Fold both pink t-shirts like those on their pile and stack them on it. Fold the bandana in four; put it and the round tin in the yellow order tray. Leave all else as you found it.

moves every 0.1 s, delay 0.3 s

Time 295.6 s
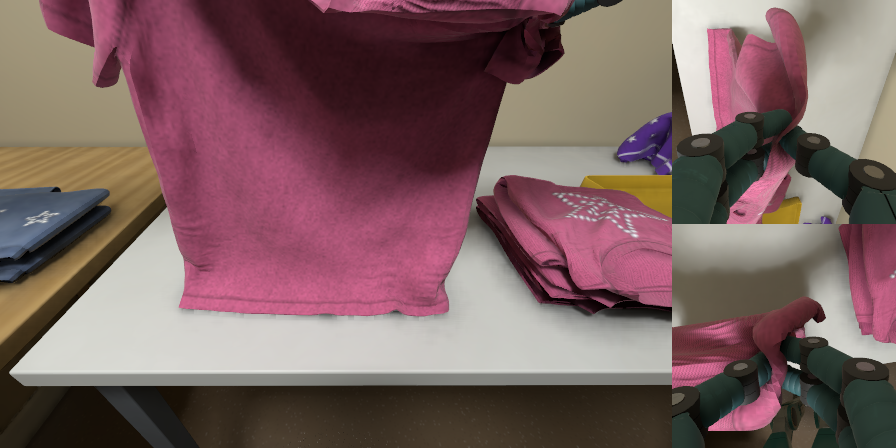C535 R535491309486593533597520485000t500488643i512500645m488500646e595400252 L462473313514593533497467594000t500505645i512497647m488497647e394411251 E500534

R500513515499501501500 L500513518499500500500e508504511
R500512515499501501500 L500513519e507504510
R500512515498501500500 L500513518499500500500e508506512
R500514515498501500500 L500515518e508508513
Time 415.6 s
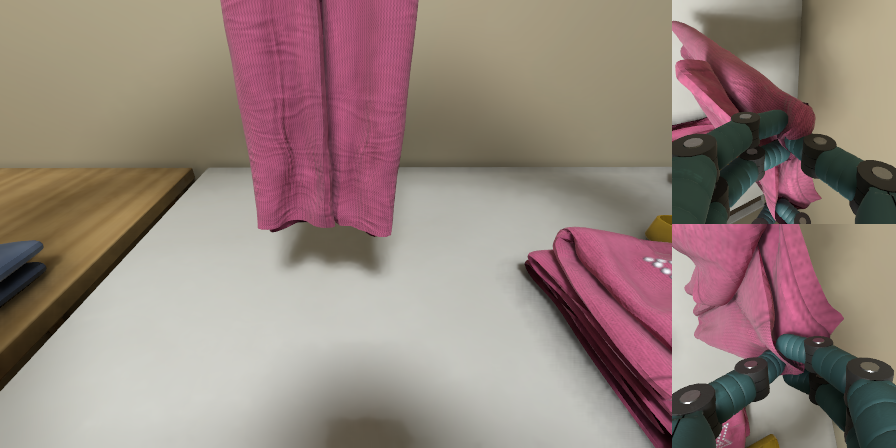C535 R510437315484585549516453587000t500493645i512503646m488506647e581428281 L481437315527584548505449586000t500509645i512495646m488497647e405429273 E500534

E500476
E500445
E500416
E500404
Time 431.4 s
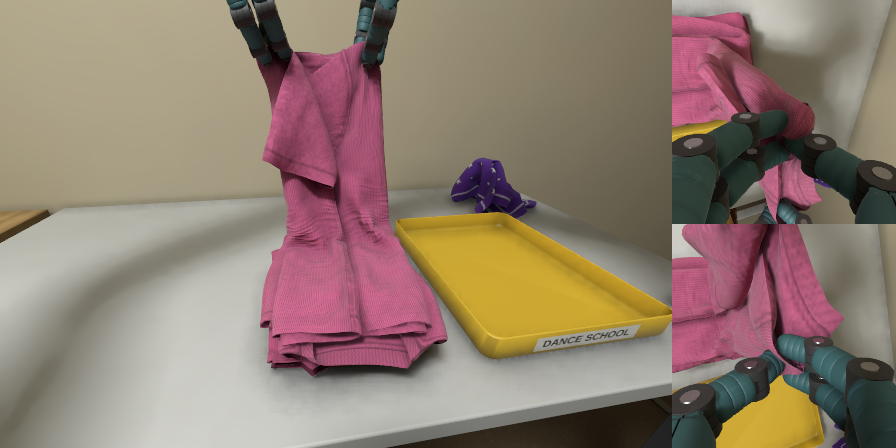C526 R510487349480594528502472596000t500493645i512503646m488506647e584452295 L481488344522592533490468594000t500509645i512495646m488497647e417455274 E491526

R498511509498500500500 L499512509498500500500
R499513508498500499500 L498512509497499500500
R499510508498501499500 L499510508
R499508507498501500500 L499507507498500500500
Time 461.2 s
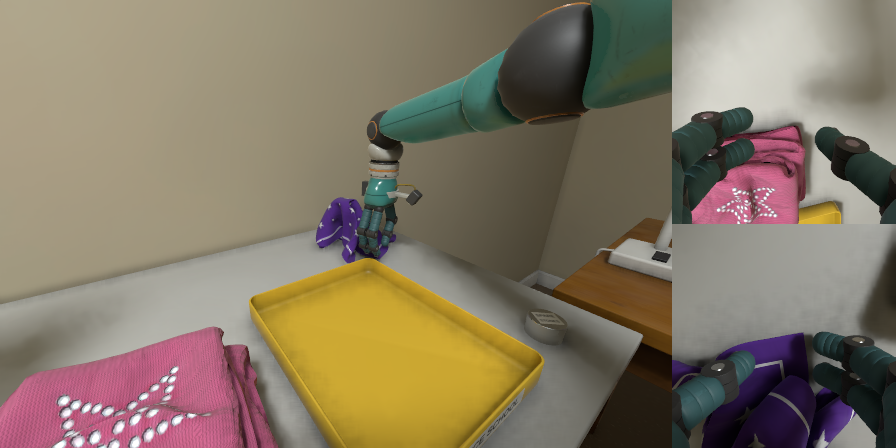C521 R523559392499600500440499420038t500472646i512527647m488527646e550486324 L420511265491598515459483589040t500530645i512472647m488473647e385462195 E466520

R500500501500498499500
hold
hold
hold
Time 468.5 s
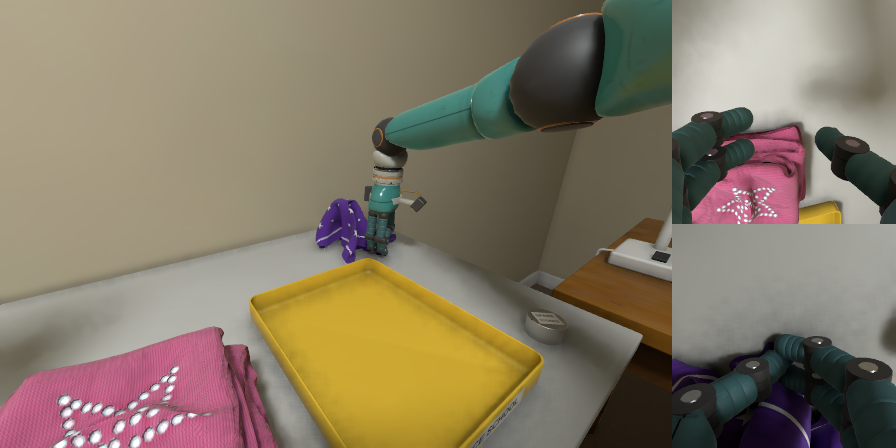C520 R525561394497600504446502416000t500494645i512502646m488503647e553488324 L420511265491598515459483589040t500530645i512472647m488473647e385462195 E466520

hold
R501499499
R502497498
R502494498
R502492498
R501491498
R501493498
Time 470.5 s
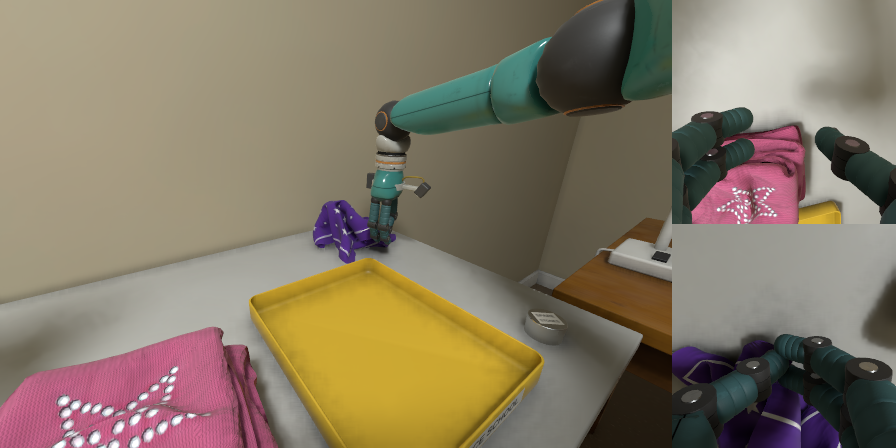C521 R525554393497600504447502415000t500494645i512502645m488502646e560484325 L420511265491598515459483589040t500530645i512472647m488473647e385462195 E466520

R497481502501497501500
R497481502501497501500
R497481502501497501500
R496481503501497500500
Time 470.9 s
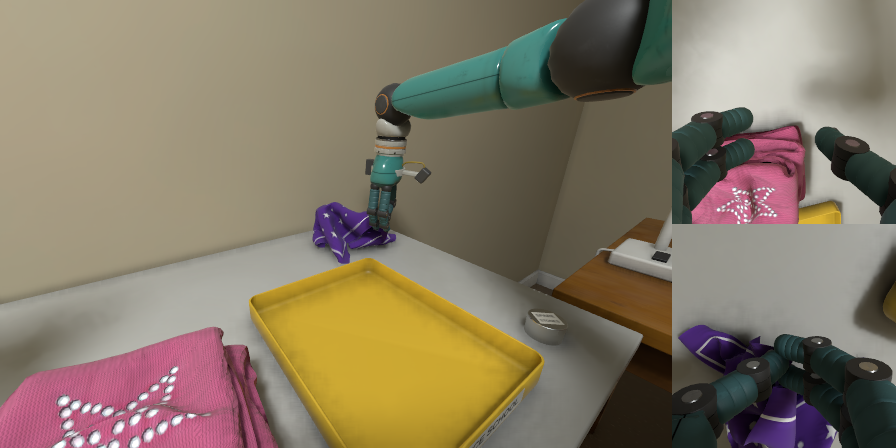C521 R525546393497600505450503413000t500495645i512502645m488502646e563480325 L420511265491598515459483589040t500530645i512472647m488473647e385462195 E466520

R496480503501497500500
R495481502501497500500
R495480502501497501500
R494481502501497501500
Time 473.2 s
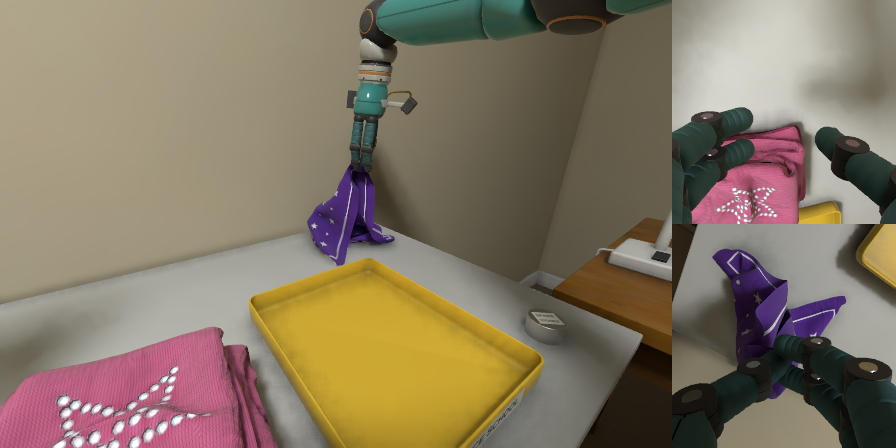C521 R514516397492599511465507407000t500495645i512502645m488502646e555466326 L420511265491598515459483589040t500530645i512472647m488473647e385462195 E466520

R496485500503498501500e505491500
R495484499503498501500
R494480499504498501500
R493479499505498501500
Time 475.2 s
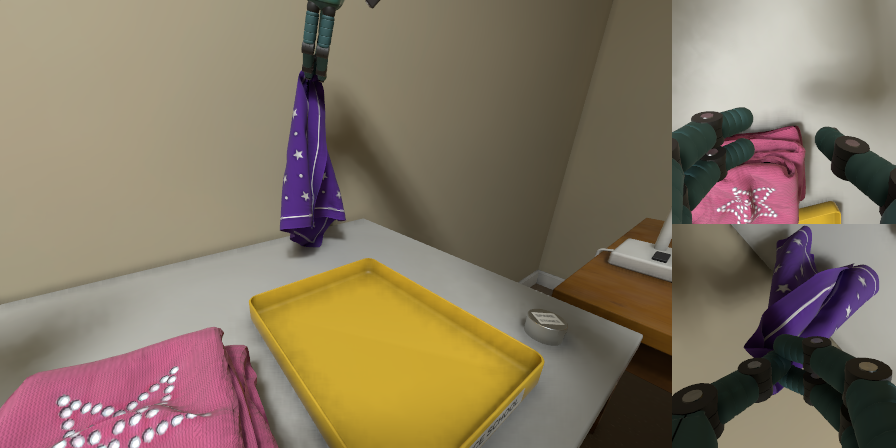C521 R490474386480590538488536408000t500496644i512502645m488502646e559449324 L420511265491598515459483589040t500530645i512472647m488473647e385462195 E466520

R479489486503495500500t500526483
R480490485502495499500
R479491485502495499500
R479492486502495499500
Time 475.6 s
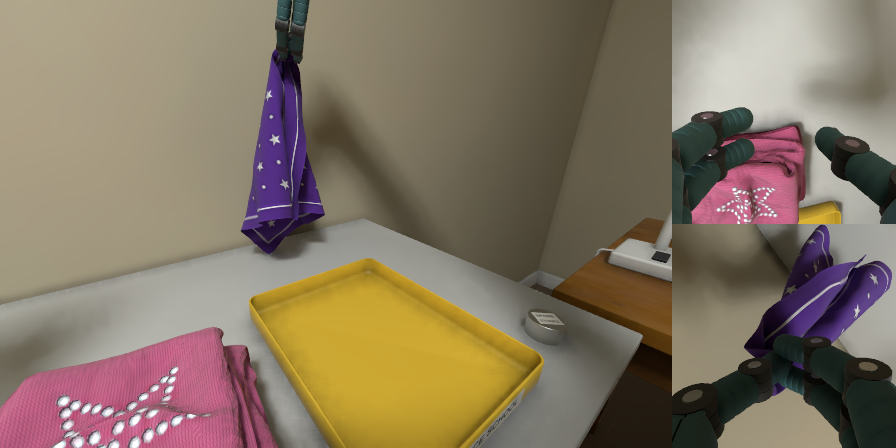C521 R481469380476588541495541409000t500496644i512502645m488502646e556446323 L420511265491598515459483589040t500530645i512472647m488473647e385462195 E466520

R478492485501494499500
R478491484501494499500
R478493484502495499500
R478494485502495499500
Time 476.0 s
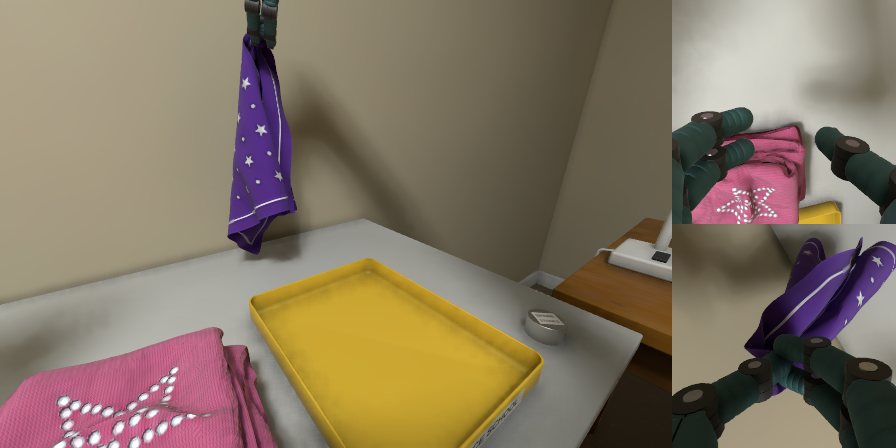C521 R472465374475588541503543410000t500496644i512502645m488502646e550444322 L420511265491598515459483589040t500530645i512472647m488473647e385462195 E466520

R480496487502496498500
R482497488501496499500
R483497488501496499500
R485497489501497499500
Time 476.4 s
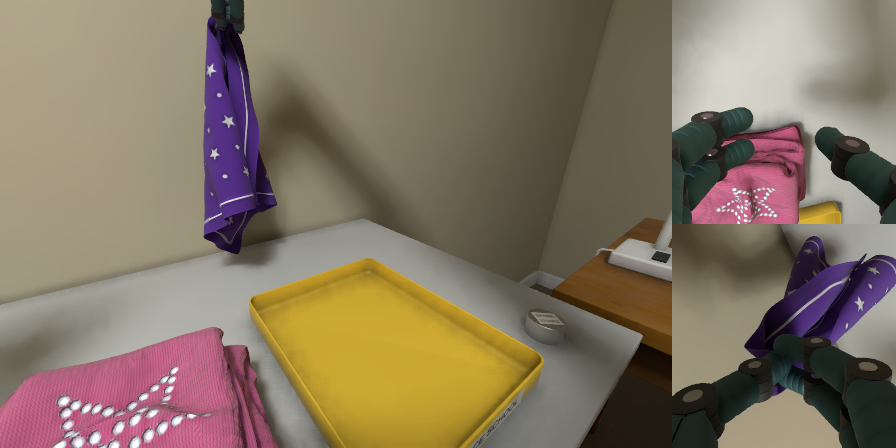C521 R462462367473587541511545411000t500496644i512502645m488502646e543442320 L420511265491598515459483589040t500530645i512472647m488473647e385462195 E466520

R487499491501497499500
R489500493501497500500
R490500494501498500500
R493499495
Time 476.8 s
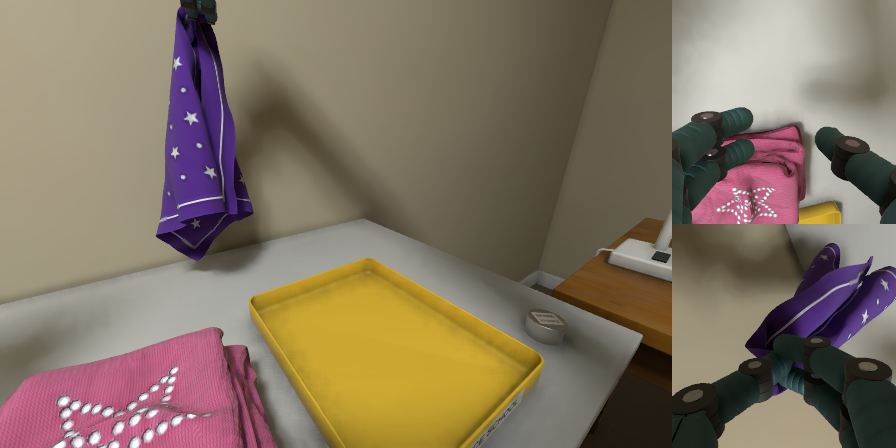C521 R455461362473587541515546413000t500496644i512502645m488502646e537441318 L420511265491598515459483589040t500530645i512472647m488473647e385462195 E466520

R496499497500499500500
hold
hold
hold
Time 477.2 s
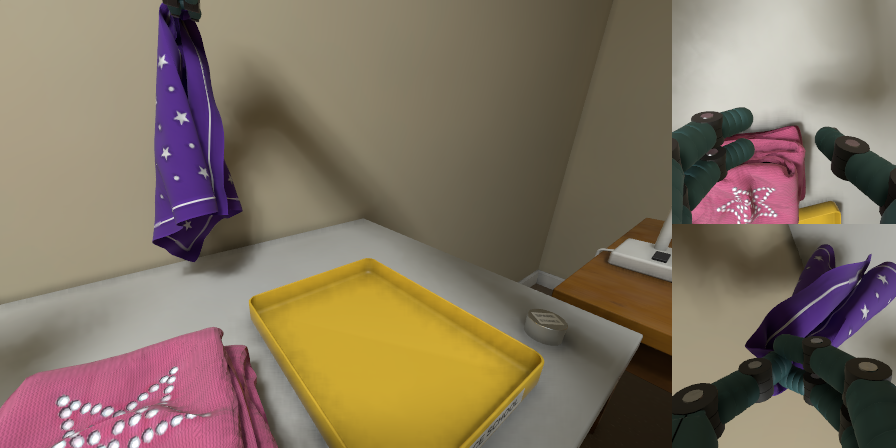C521 R452460360472587542518547414000t500496644i512502645m488502646e534441317 L420511265491598515459483589040t500530645i512472647m488473647e385462195 E466520

hold
hold
E509495
E532480
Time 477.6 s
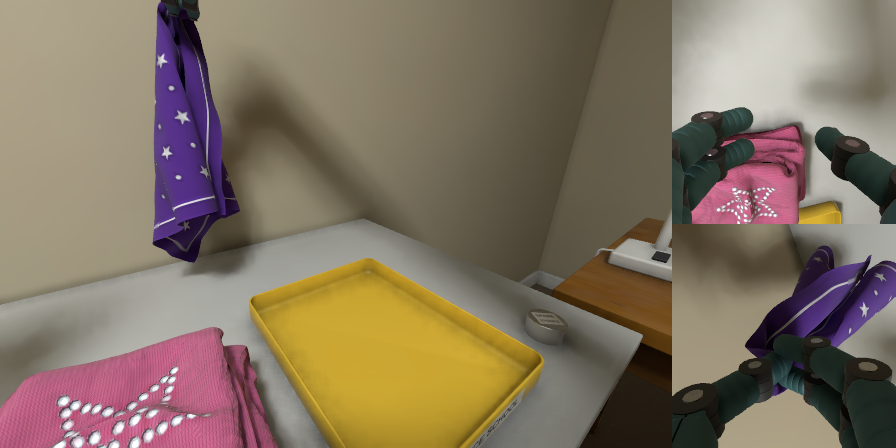C521 R451460360472587541518547414000t500496644i512502645m488502646e533441317 L420511265491598515459483589040t500530645i512472647m488473647e385462195 E466520

E560462
E580450
E579450
E557464
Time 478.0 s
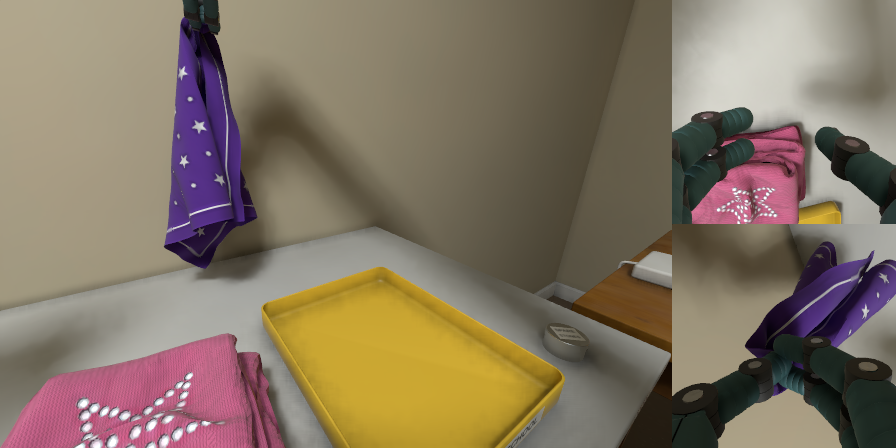C518 R461461362474587543512547413000t500496644i512502645m488502646e540442314 L423512270492598515465483592040t500530645i512472647m488473647e383463203 E470518

hold
hold
hold
hold
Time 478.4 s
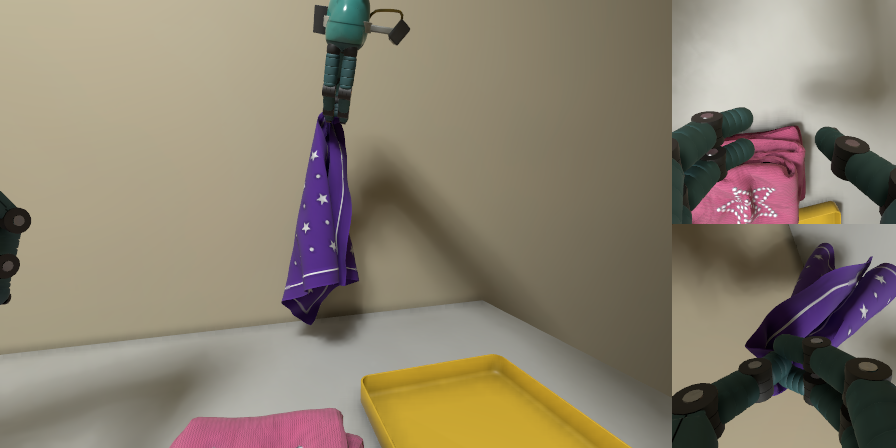C507 R504466368489587549485547413000t500496644i512502645m488502646e564446298 L439517291497598517495483598040t500530645i512472647m488473647e381467239 E487507

hold
hold
hold
hold
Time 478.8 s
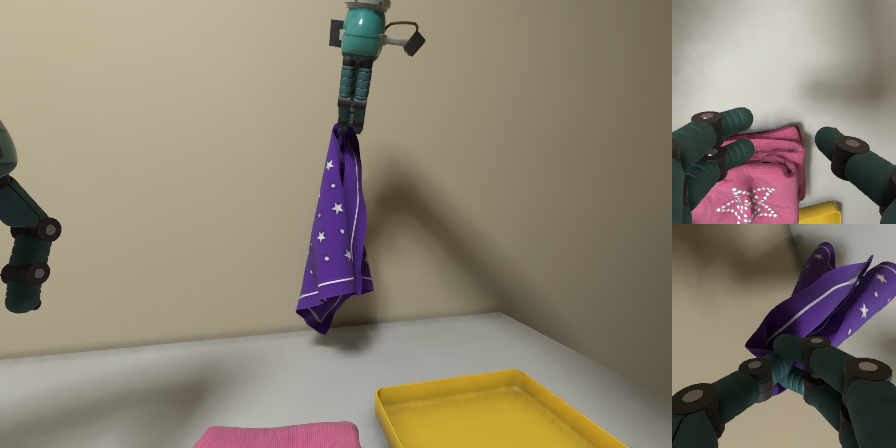C506 R507466368490587549483547414000t500496644i512502645m488502646e566446296 L441517293497598517497483598040t500530645i512472647m488473647e381467242 E488506

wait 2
B500501500
B500504500
B499507500
B498511500
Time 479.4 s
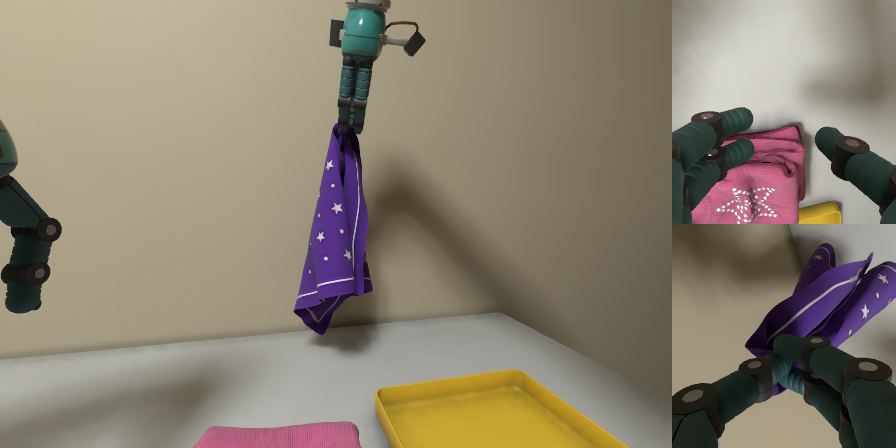C506 R507466368490587549483547414000t500496644i512502645m488502646e566446296 L441517293497598517497483598040t500530645i512472647m488473647e381467242 E488506

B498515500
B498518500
B497522499
B497525499
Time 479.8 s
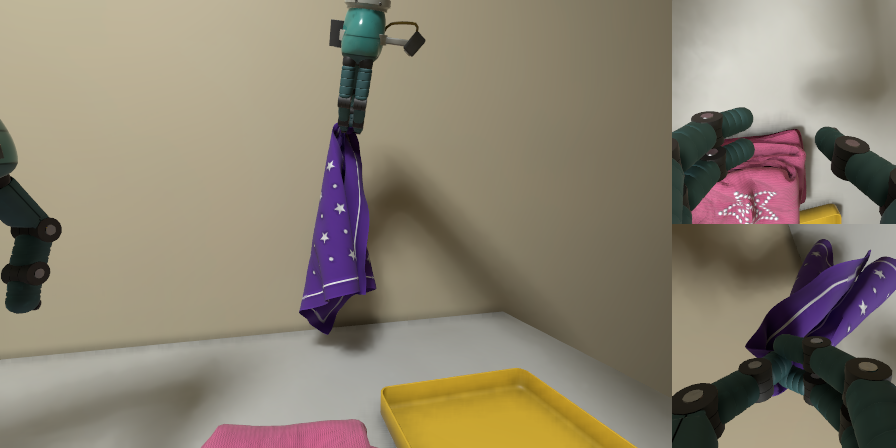C506 R507466368490587549483547413000t500496644i512502645m488502646e566446296 L441517293497598517497483598040t500530645i512472647m488473647e381467242 E488506

B496527499
B496529500
B496532500
B496534500
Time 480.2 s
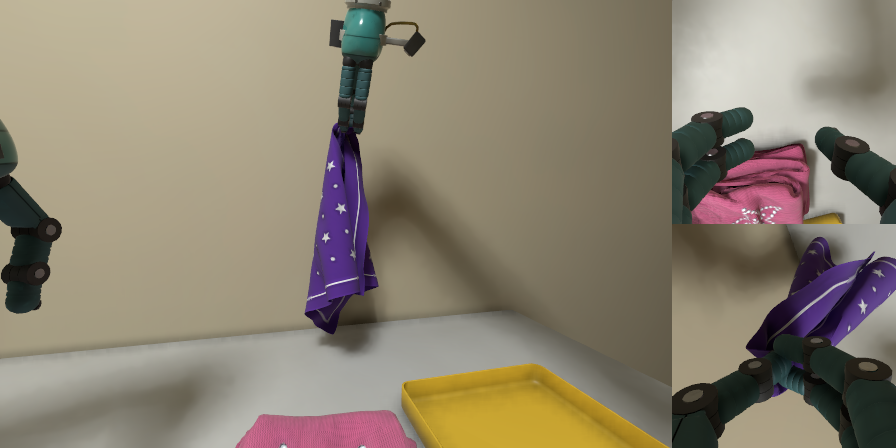C506 R507466368490587549483547413000t500496644i512502645m488502646e566446296 L441517293497598517497483598040t500530645i512472647m488473647e381467242 E488506

B495536499
B495537499
B495538499
B495538500
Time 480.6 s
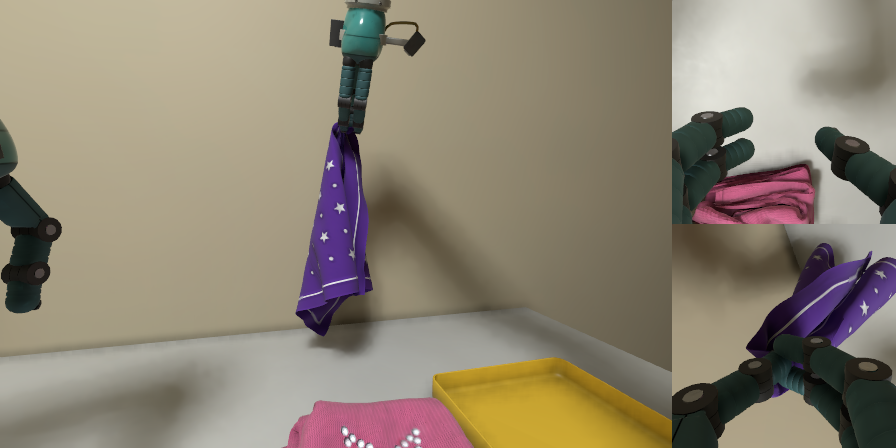C506 R507466368490587549483547413000t500496644i512502645m488502646e566446296 L441517293497598517497483598040t500530645i512472647m488473647e381467242 E488506

B495539500
B495538499
B495538499
B495537499
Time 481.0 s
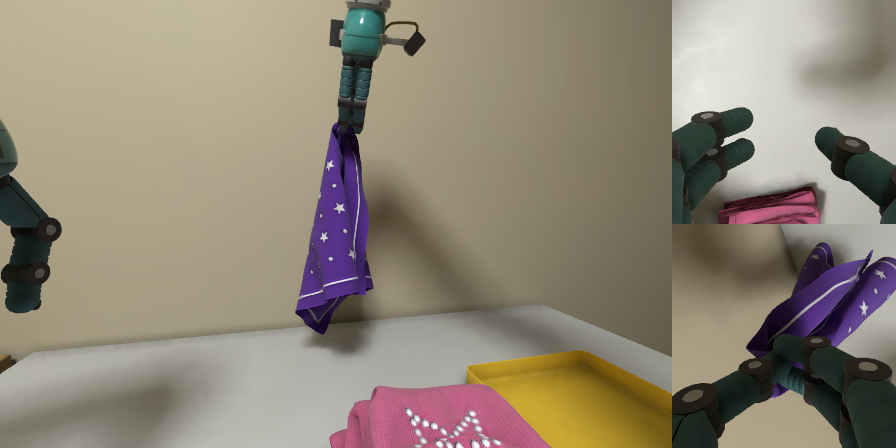C506 R507466368490587549483547414000t500496644i512502645m488502646e566446296 L441517293497598517497483598040t500530645i512472647m488473647e381467242 E488506

B495536499
B496534500
B496533500
B496531499
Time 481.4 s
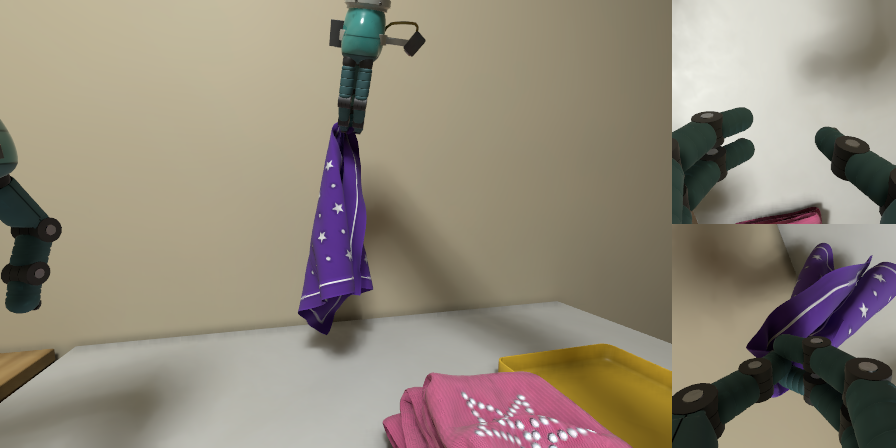C506 R507466368490587549483547414000t500496644i512502645m488502646e566446296 L441517293497598517497483598040t500530645i512472647m488473647e381467242 E488506

B496528499
B497524500
B497522500
B498519500
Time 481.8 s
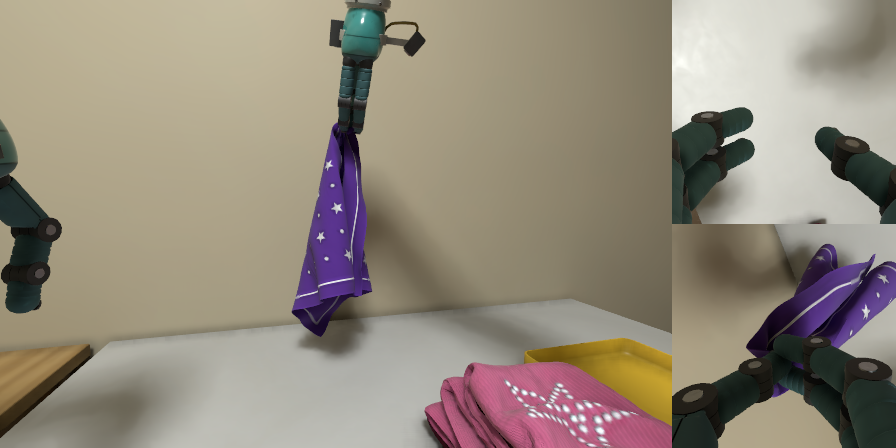C506 R507466368490587549483547413000t500496644i512502645m488502646e566446296 L441517293497598517497483598040t500530645i512472647m488473647e381467242 E488506

B498515500
B498512500
B499508499
B500504500
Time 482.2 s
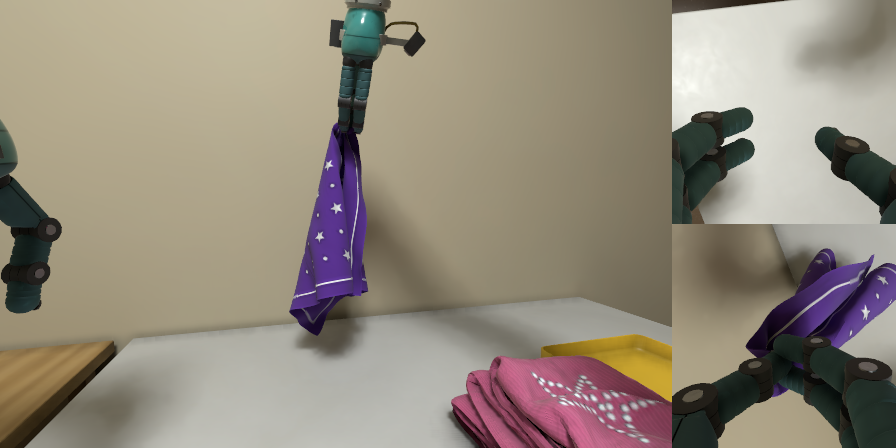C506 R507466368490587549483547414000t500496644i512502645m488502646e566446296 L441517293497598517497483598040t500530645i512472647m488473647e381467242 E488506

hold
hold
hold
hold
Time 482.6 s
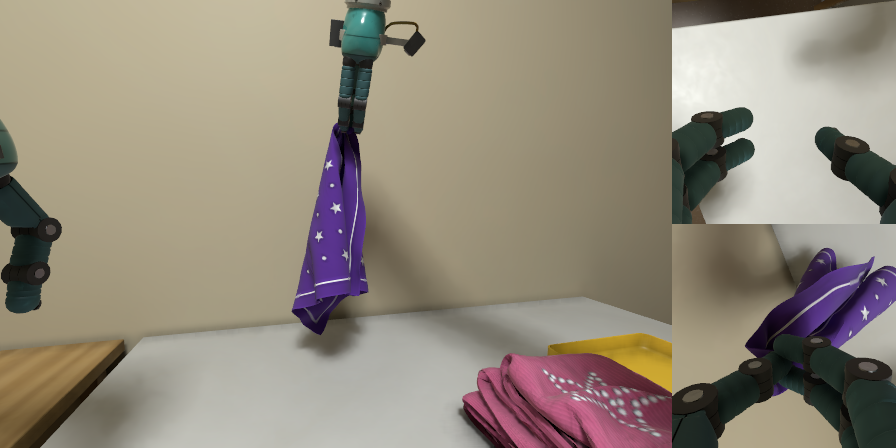C506 R507466368490586549483547414000t500496644i512502645m488502646e566446296 L441517293497598517497483598040t500530645i512472647m488473647e381467243 E489506

hold
hold
hold
hold
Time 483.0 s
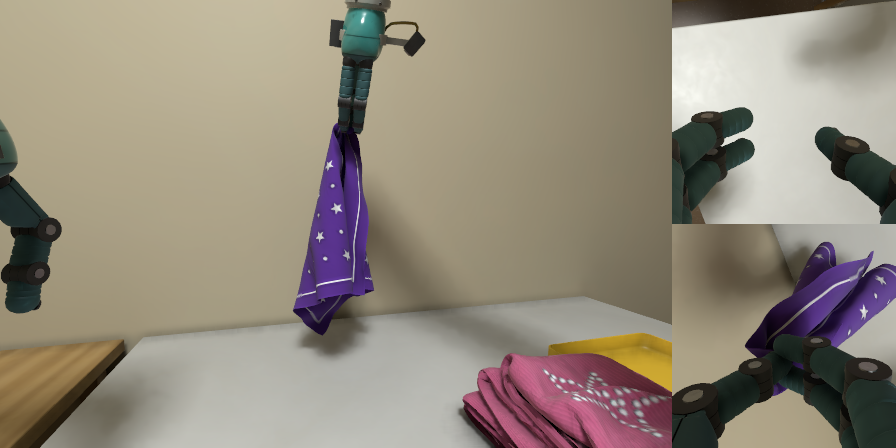C506 R507466368490587549483547414000t500496644i512502645m488502646e566446296 L441517293497598517497483598040t500530645i512472647m488473647e381467242 E488506

hold
hold
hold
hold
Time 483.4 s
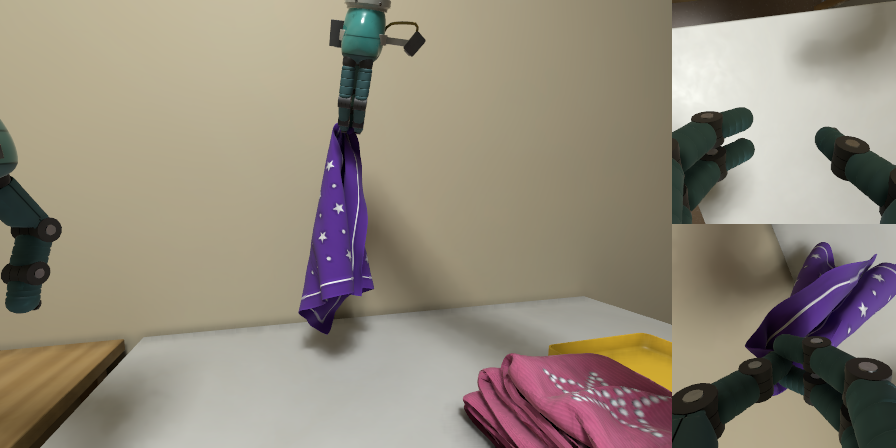C506 R507466368490587549483547414000t500496644i512502645m488502646e566446296 L441517293497598517497483598040t500530645i512472647m488473647e381467242 E488506

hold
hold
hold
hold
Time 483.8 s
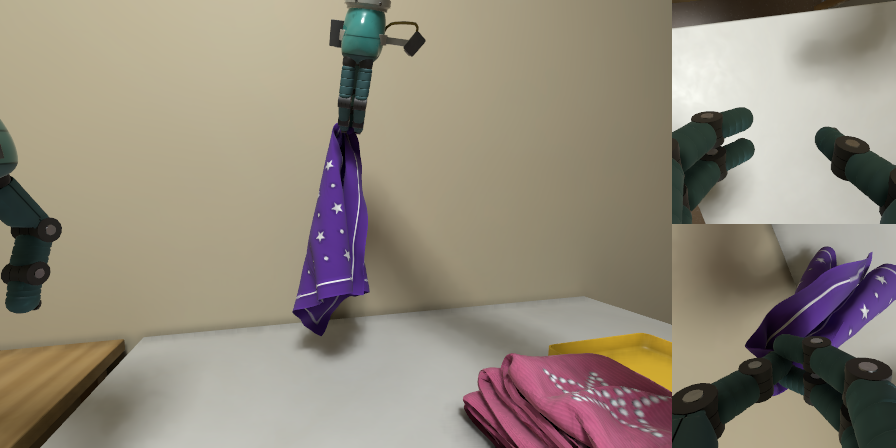C506 R507466368490587549483547414000t500496644i512502645m488502646e566446296 L441517293497598517497483598040t500530645i512472647m488473647e381467242 E488506

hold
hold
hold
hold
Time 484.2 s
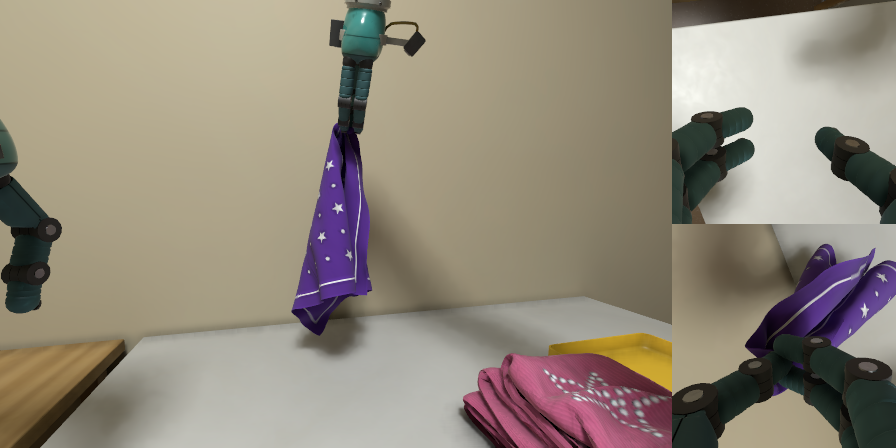C506 R507466368490587549483547414000t500496644i512502645m488502646e566446296 L441517293497598517497483598040t500530645i512472647m488473647e381467242 E488506

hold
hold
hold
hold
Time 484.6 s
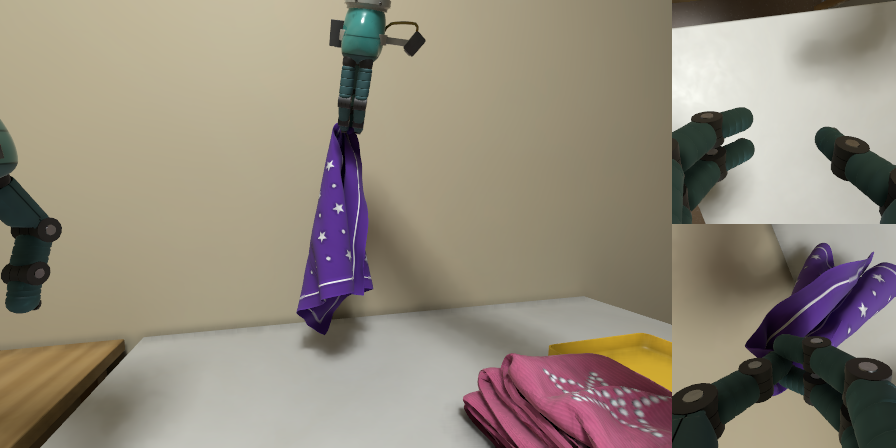C506 R507466368490587549483547414000t500496644i512502645m488502646e566446296 L441517293497598517497483598040t500530645i512472647m488473647e381467242 E488506

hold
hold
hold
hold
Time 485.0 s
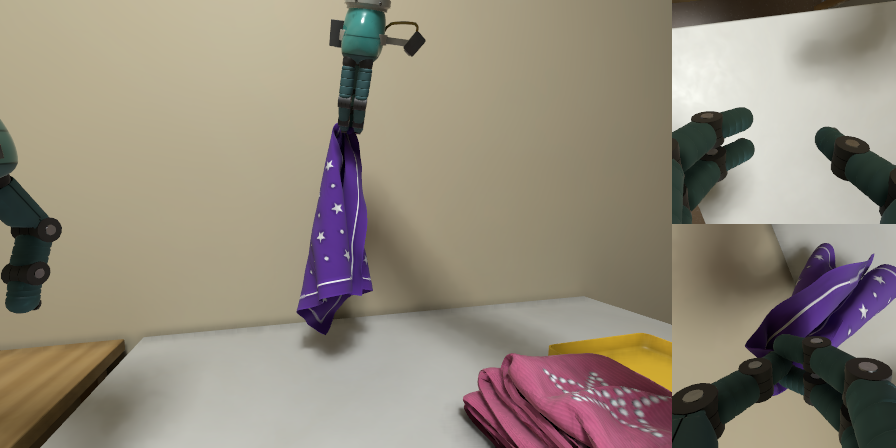C506 R507466368490587549483547414000t500496644i512502645m488502646e566446296 L441517293497598517497483598040t500530645i512472647m488473647e381467242 E488506

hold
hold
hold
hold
